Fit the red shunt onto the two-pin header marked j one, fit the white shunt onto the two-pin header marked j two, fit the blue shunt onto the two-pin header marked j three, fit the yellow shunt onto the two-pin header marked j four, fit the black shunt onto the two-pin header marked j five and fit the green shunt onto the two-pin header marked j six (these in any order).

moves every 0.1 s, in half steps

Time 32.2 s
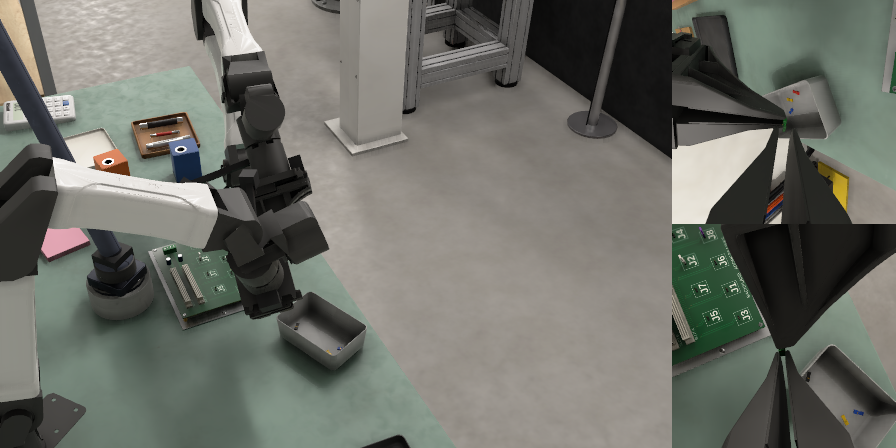C538 R472695478509581558594474521004 L469691478528564428498575566010

R497492505504498501500 L503500493
R498492502 L505496493
hold
hold
hold
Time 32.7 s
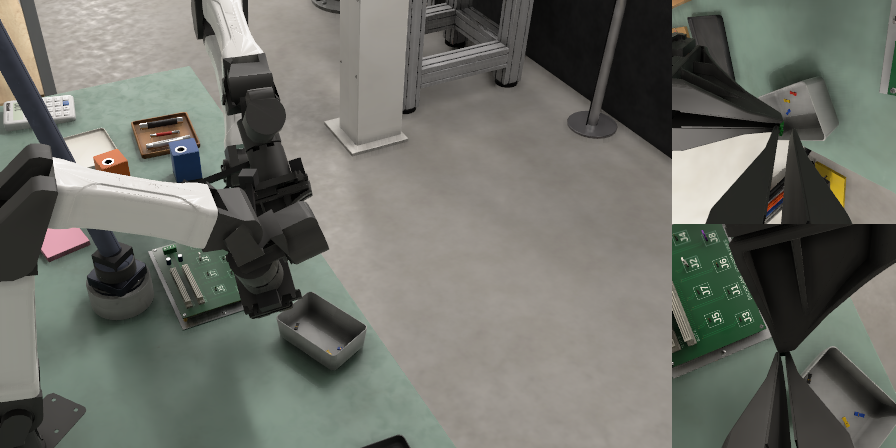C538 R471695478509580559594474521004 L469692477528565429497574567010

R500496500 L502496498498500500497
R500498500500500500500 L502500500500500500500
L500502500502500500497
hold
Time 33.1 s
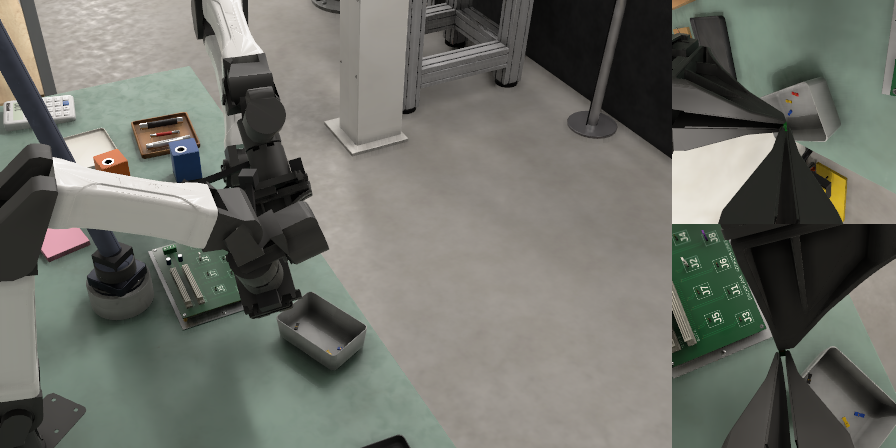C538 R471695478509580559594474522005 L469691477528564429497575566001

hold
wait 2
R500498500500500500510 L502502502502498502506
R500498498500500500508
R502498498
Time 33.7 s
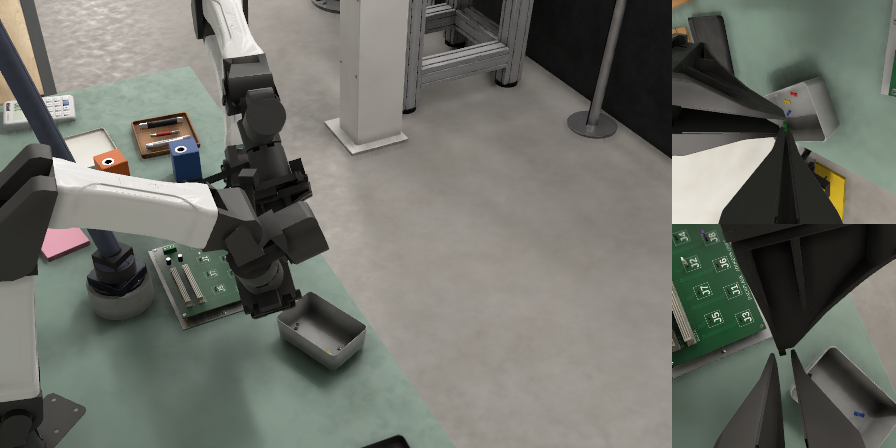C538 R471695478509580559594474521012 L470692477528565429497574567001

hold
hold
hold
hold
R500480492502500498500 L496490509
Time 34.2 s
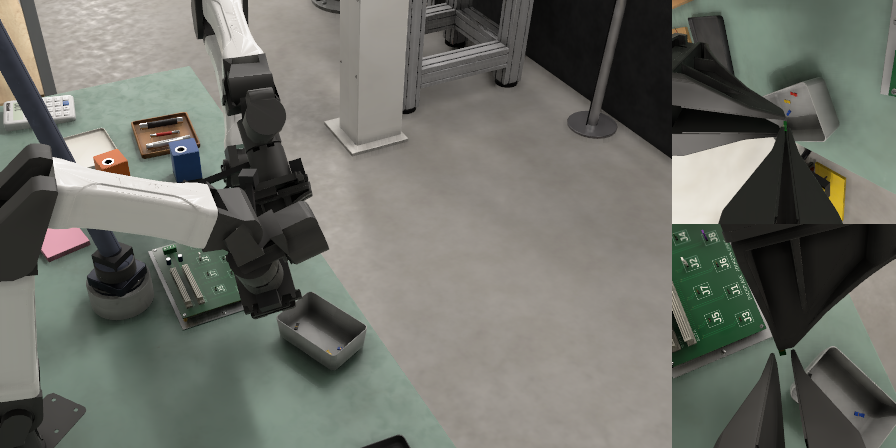C538 R471695478509580559594474521012 L469692477528565429497574567001

R504468481500500498500 L488482519504502499500
R516476470489502496500 L476490528511514495500
R533496464477502491500 L458508532523530491500
R551520462462502486500 L444538535540546487500
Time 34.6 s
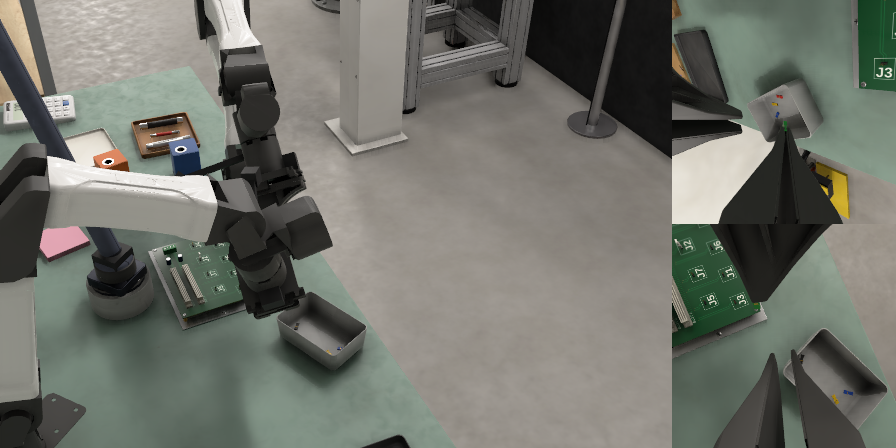C538 R473693473511584553594474522012 L466692481524570432504569572001

R561542461452500486500 L436560541552560486500
R563550461446500488500 L439566549558566485500
R559548460444498488500 L445560558558570485500
R552546466442492487500 L454548560556572485500
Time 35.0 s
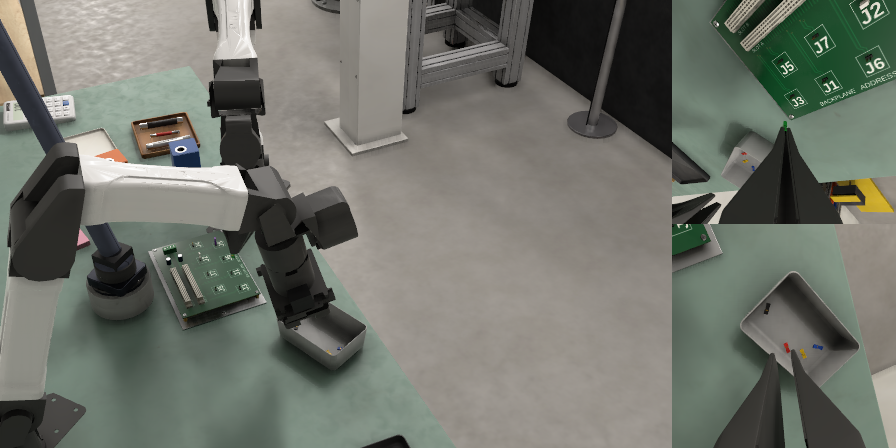C538 R486701465520596520591475532012 L453705491507591458546534582001

R544544469442488489500 L463536556551572488500
R537542473442484491500 L468524550547572489500
R533540474441482493500 L473518543543572492500
R532534476441482493500 L477518534536562494500
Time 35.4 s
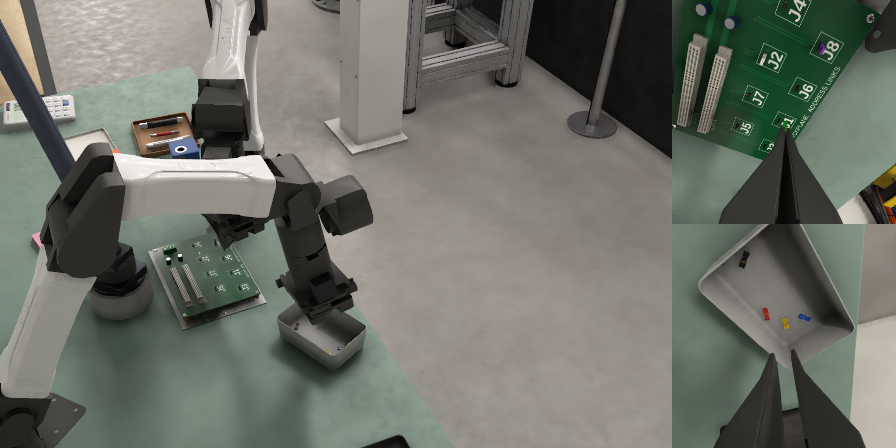C538 R493708459526595486586484548012 L448711500500599485580509559001

R532530476443482493500 L483526526528548496500
R525522482454484494500 L490530519518528498500
R518514488467488497500 L494530512510514500500
R511508495481492498500 L498524509
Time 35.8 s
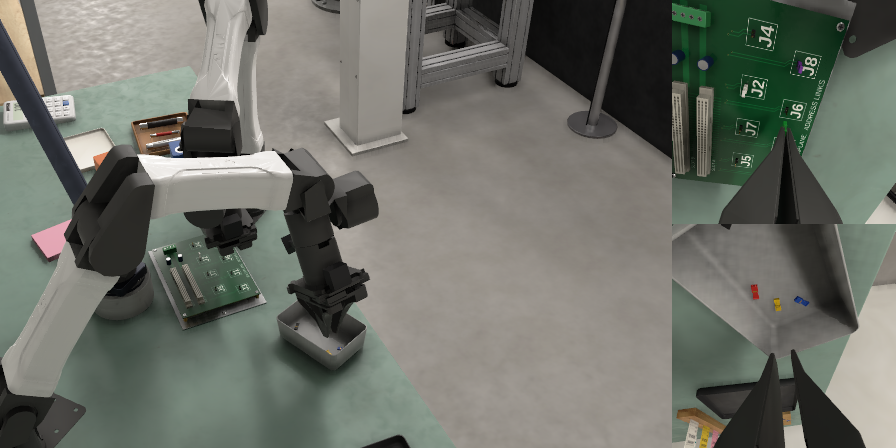C538 R497711456532588464581495558012 L446716503500600494589503546001

L498516509
hold
R502506502496498501500
hold
hold
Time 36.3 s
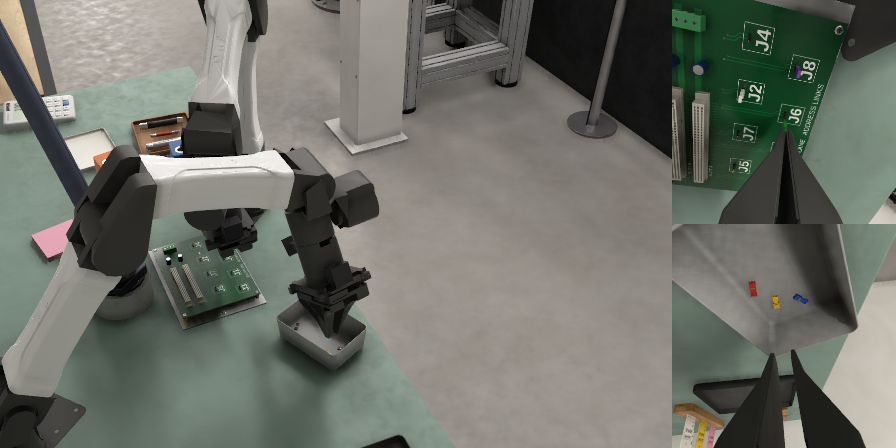C538 R497711456532587463581495559012 L447716503500600495589502546001

R497536505496502501500 L498504498502500500500
R495566507496504501500 L499502494502496500500
R494572501494504501500
R496556493 L498498492500498500500
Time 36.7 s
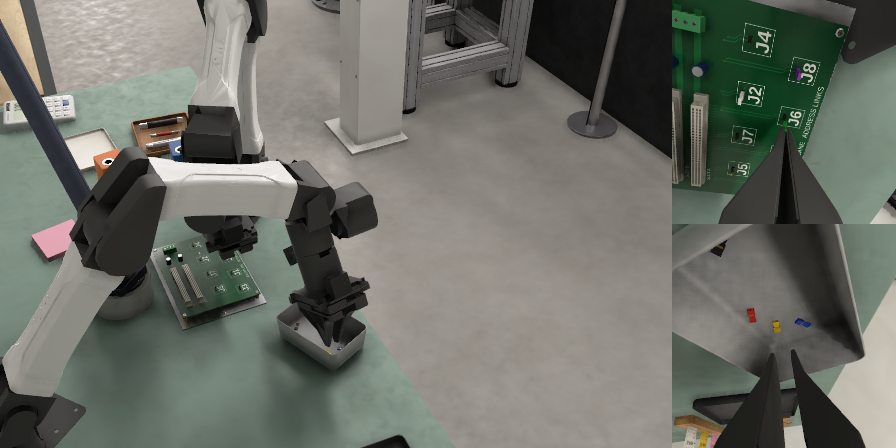C538 R497719457532587462582495558012 L447717503501600497588501548001

R499538486 L498498492
R499530488 L499498496
R499522488 L497498497500502500500
hold
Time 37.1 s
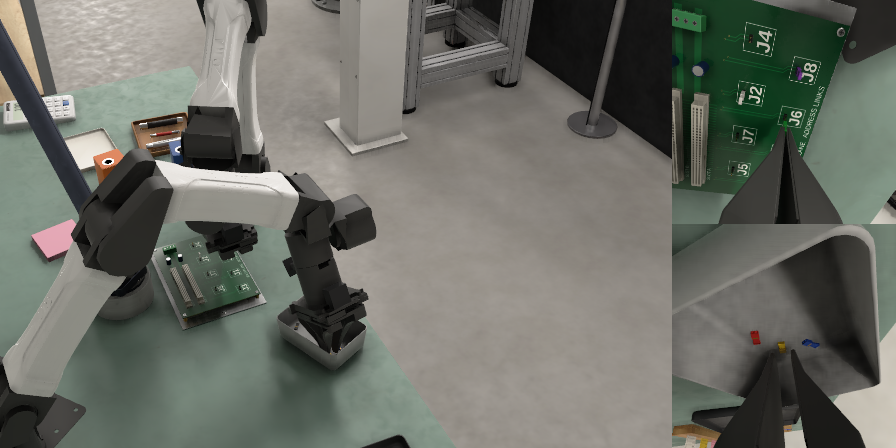C538 R497722456532586461582495557012 L446717503500600497588501547001

L499498496
hold
R500510492 L499500496
R503498493500502500500 L500504500502500500500
R505488493502502498500 L500508502506500499500
R503496493 L502512502
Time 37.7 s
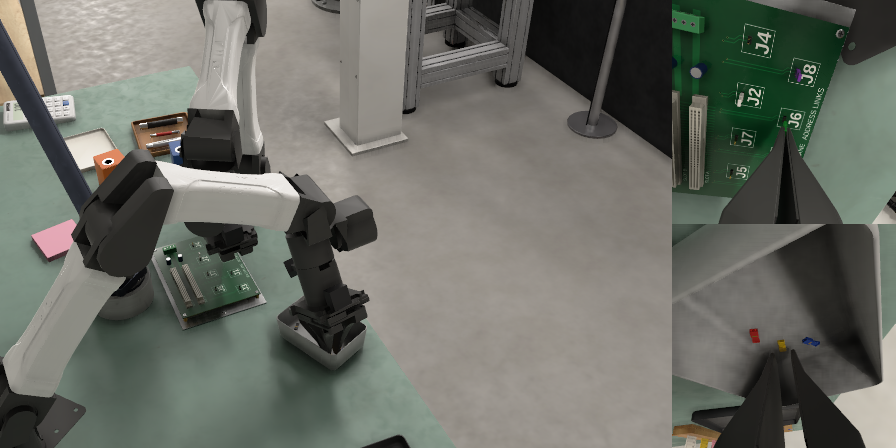C538 R497722455532586461582495557012 L447718503501600499588500548001

R499506496500500500500 L504514499
R496514499
R496516499498498502500 L502510500502500498500
R495518497
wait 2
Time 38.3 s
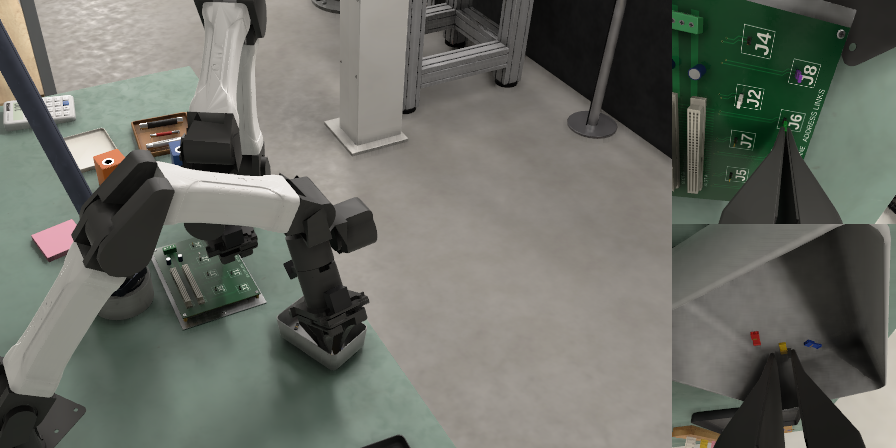C538 R497723456532586461582496557013 L447718503501600499588500547001

R496510499498500502497 L503512497496502499500
R496506501500500502500 L505516497490502500500
R496504499500500502497 L503518495488502501500
L503518495488502501500
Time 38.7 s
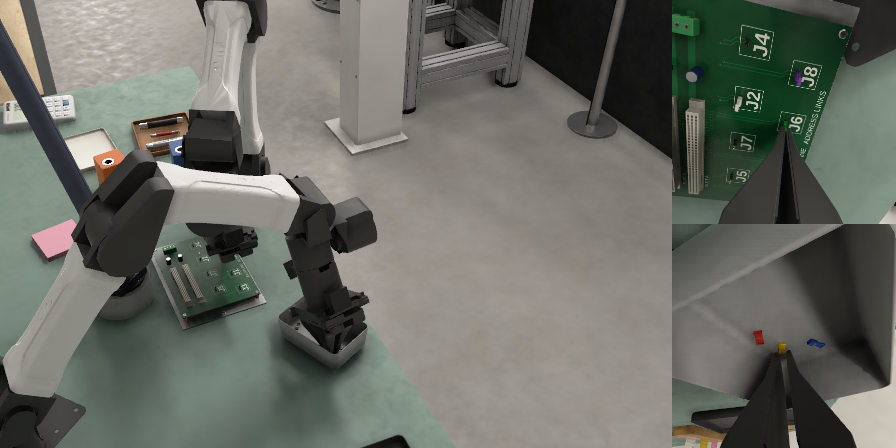C538 R497723456532586461582496558006 L447719503500600495589502546001

R496506501500500502497
hold
L502510498
L500502500498500502500
L500502500
L500502500
hold
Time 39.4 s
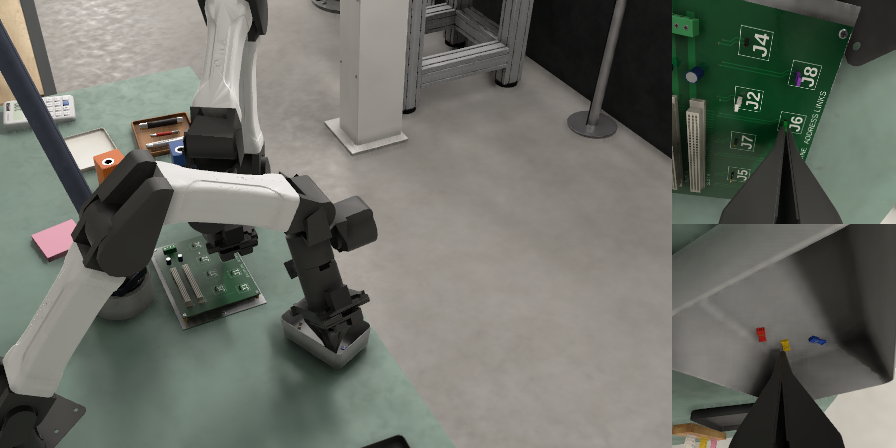C538 R497722456533586461582495558000 L447719503499600493589504546001

hold
R496504501500500502512 L500500500500500500510
R498500500500500500500 L498500500500500500509
R498498500
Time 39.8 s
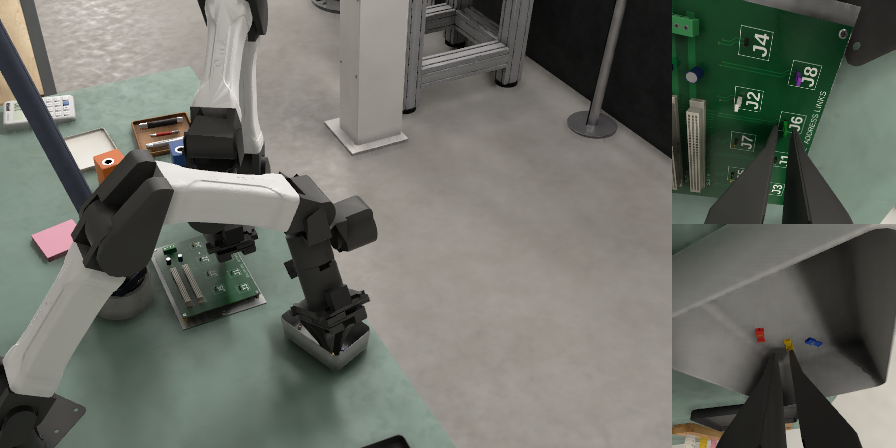C538 R497722456533586461582495558010 L447719503499600493589504546011

hold
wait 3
R500474502502500498500
R503448503
R504424501503500497500
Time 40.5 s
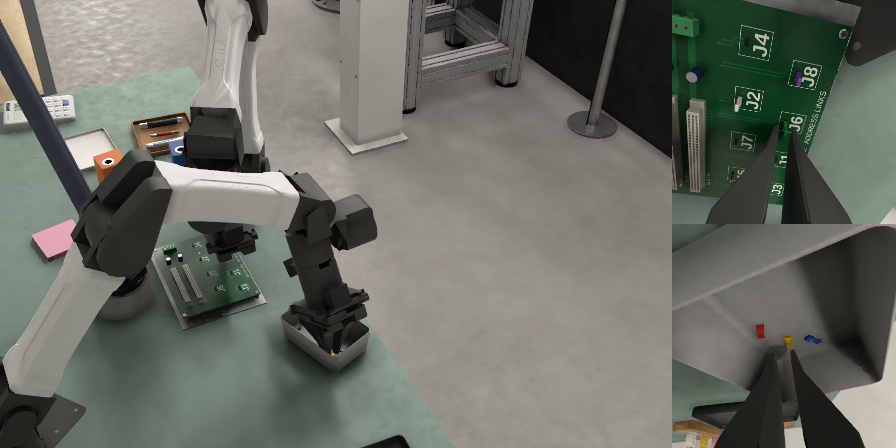C538 R497720455532586460582496558012 L447719503499600493589504546010

R507414503505500497500
R503434505507500496500
R501460504507500496500
hold
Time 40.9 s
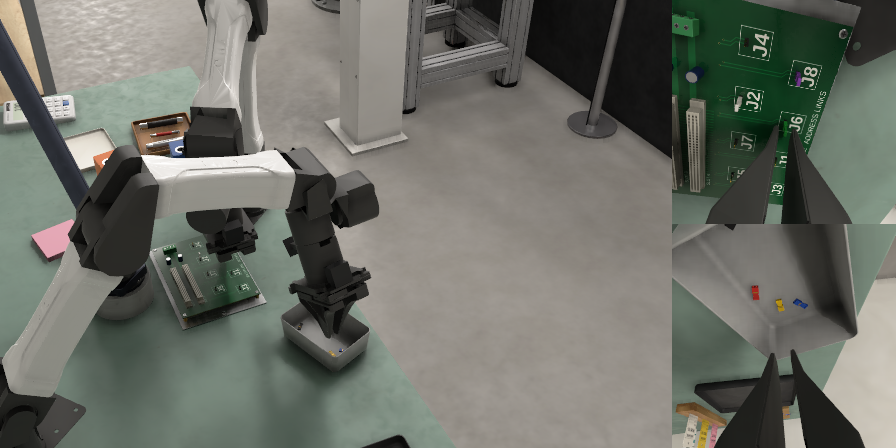C538 R497711456532587462582495557012 L447719503499600493589504546010

hold
hold
R503526495500500500500
R506560492496498501500
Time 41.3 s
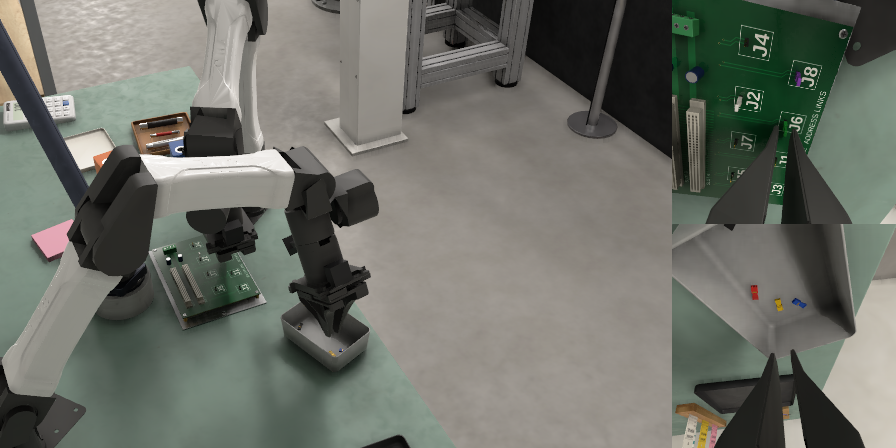C538 R497711456532587462582494557012 L447719503499600493589504546010

R504568491
R502554489497498503500
R498538490
R498528492498500502500
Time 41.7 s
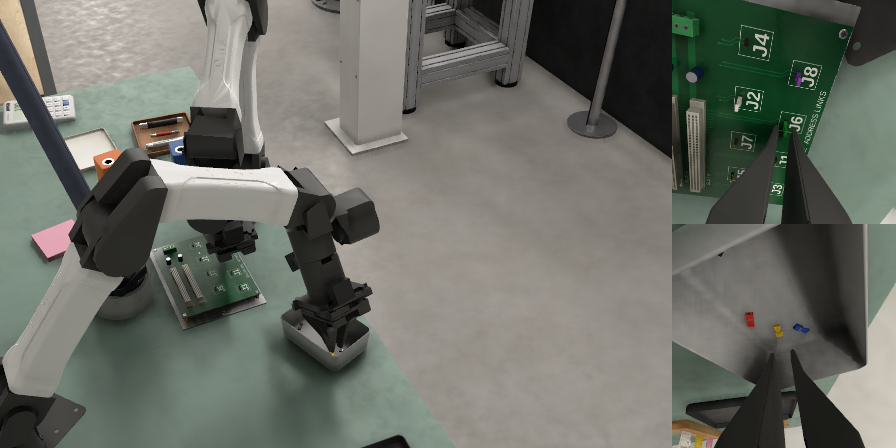C538 R498719455534586462581494558012 L447719503499600493589504546010

hold
R496518493
hold
hold
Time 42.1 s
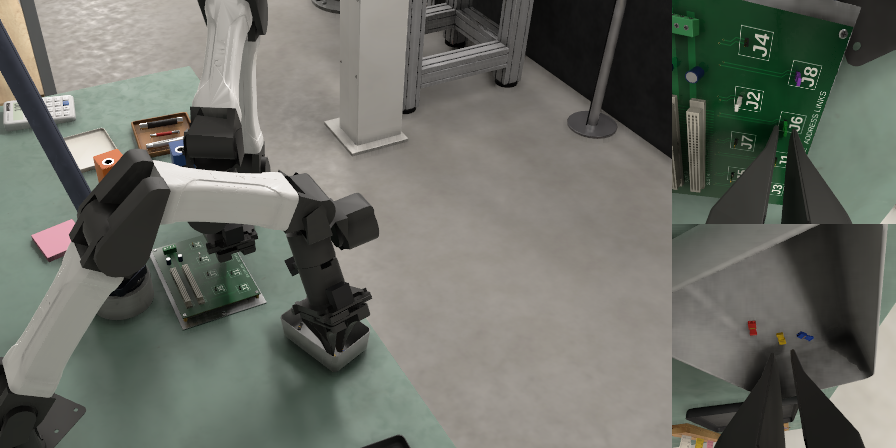C538 R498721455534586462581494558012 L447719503499600493589504546010

R498512502
R495516507499500504500
R497520505
R497522503
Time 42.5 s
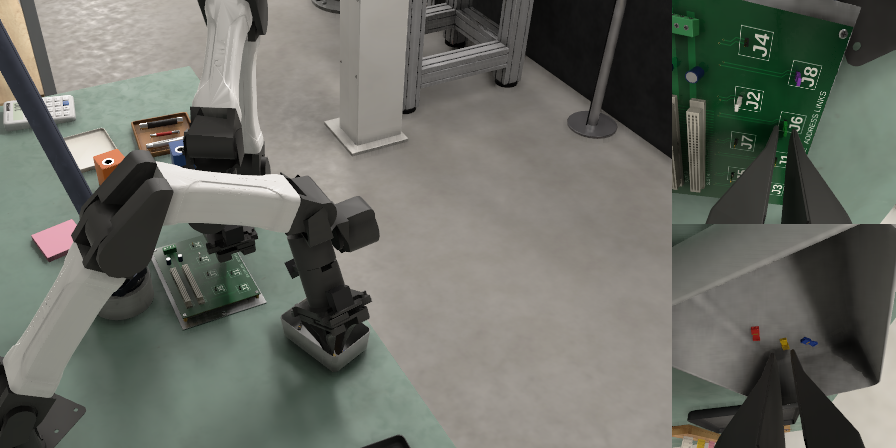C538 R498722456533587462581495558012 L447719503499600493589504546010

R500522502
R500524500
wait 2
R494510501499498504500
R495504503
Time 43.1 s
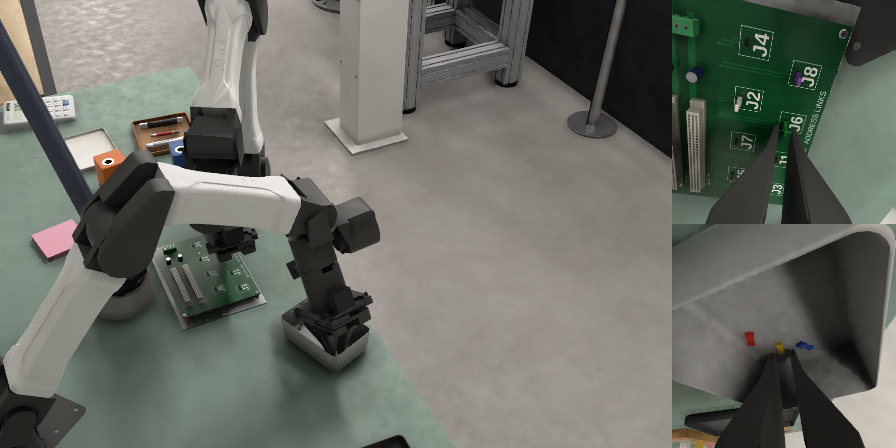C538 R498723456534586462581494558012 L447719503499600493589504546010

R497502503
hold
R500508502
R500514500
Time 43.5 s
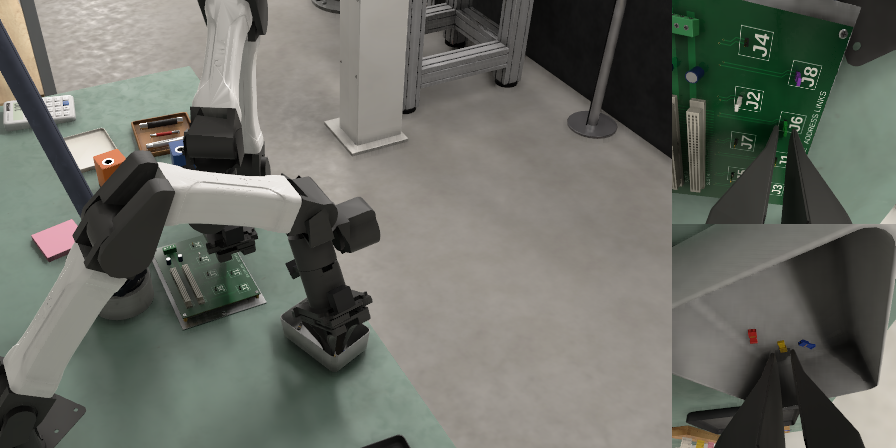C538 R498723455533586462581495558012 L447719503499600493589504546010

R498518500
R494522501
hold
R493520497499500504500
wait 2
R495498503500500502500
R497482507502500498500
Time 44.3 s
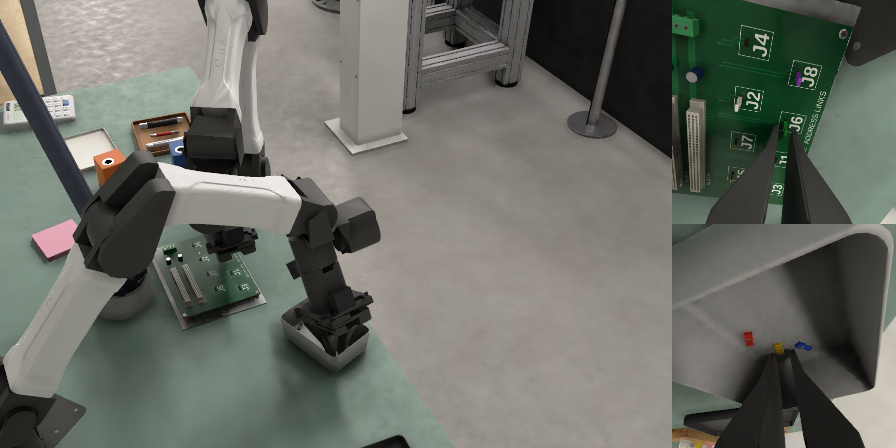C538 R498723456533586462581494558012 L447719503499600493589504546010

R499478506
R502480508
R501490506502500498500
R501504504502500500500
R500512502500500500500
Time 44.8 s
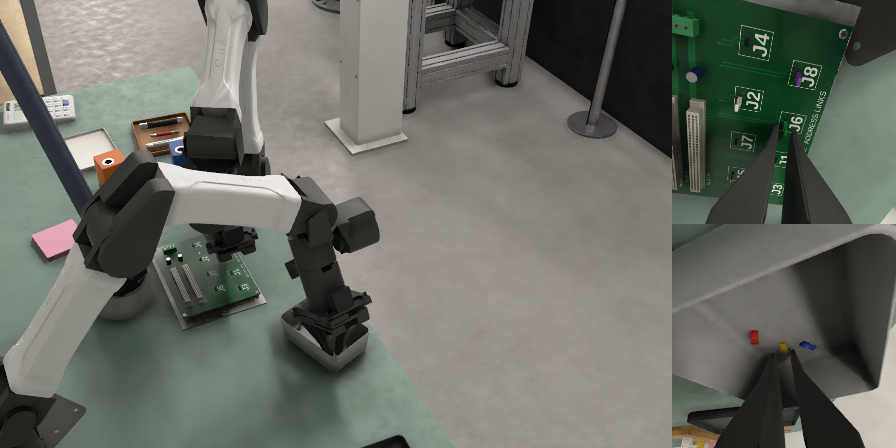C538 R498723456532587462581495558012 L447719503499600493589504546010

R498520500
R496522499498500502500
hold
hold
R496512499498500502497
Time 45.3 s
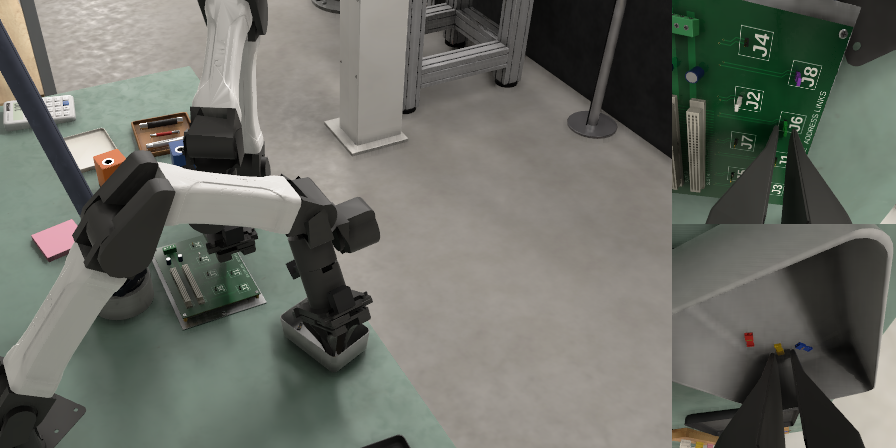C538 R498723456533586462581494558012 L447719503499600493589504546010

R498506498500500502500
R498506498500500502497
hold
hold
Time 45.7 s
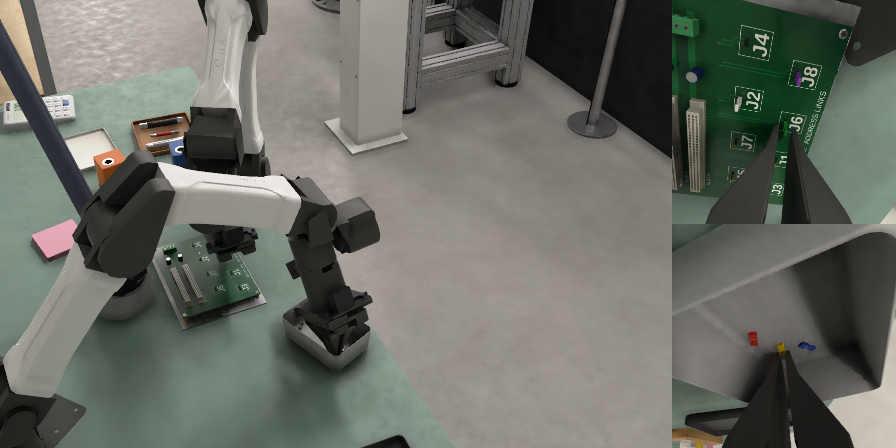C538 R498723456533586462581494558004 L447719503499600493589504546010

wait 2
R500476502502500500500 L503480497500502498500
R503446503503500497500 L507462494499504494500
R500416508506496501500 L518454481502514483500
R495402513511490504500 L534460470507526468500
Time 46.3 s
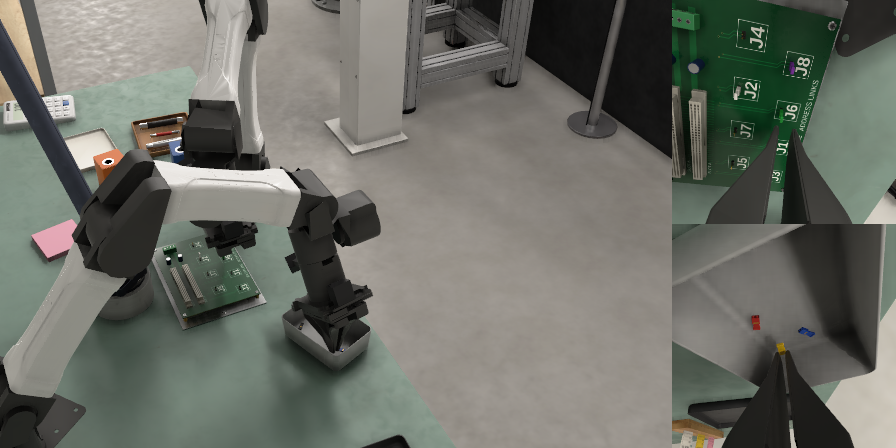C538 R498718456532587462581496558004 L448714503503600494590499543010

R485416526523480511500 L549474454514542452500
R475444534534468521500 L558486442519552440500
R468478538542460531500 L558488429522556433500
R464498539545454535500 L552482421523558431500
